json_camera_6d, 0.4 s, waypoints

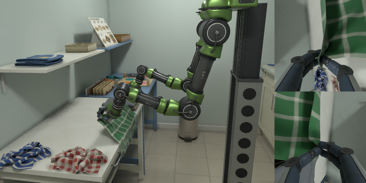R -114 23 1730, -84 53 -5, -49 -80 -34, 0, tips 0 -4 141, 12 5 144, -12 6 145. L -201 137 1340, -69 33 65, 40 91 -4, 0, tips 0 4 145, 12 -2 147, -12 -5 147. Base. Camera 1451, -3 -96 -28
{"right": {"position": [-0.114, 0.023, 1.730], "rotation": [0.223, 0.262, -0.939, -0.486, -0.805, -0.340], "gripper": 0.000, "thumb": [0.000, -0.004, 0.141], "index": [0.012, 0.005, 0.144], "middle": [-0.012, 0.006, 0.145]}, "left": {"position": [-0.201, 0.137, 1.340], "rotation": [0.605, -0.234, 0.761, 0.402, 0.915, -0.038], "gripper": 0.000, "thumb": [0.000, 0.004, 0.145], "index": [0.012, -0.002, 0.147], "middle": [-0.012, -0.005, 0.147]}, "base": [0.000, 0.000, 0.000]}

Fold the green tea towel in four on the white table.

{"right": {"position": [-0.155, 0.058, 1.750], "rotation": [0.224, 0.261, -0.939, -0.538, -0.770, -0.343], "gripper": 0.000, "thumb": [0.000, 0.011, 0.132], "index": [0.012, -0.008, 0.137], "middle": [-0.012, -0.009, 0.137]}, "left": {"position": [-0.242, 0.173, 1.360], "rotation": [0.605, -0.237, 0.760, 0.443, 0.894, -0.073], "gripper": 0.000, "thumb": [0.000, -0.022, 0.129], "index": [0.012, 0.019, 0.136], "middle": [-0.012, 0.016, 0.135]}, "base": [0.000, 0.000, 0.000]}
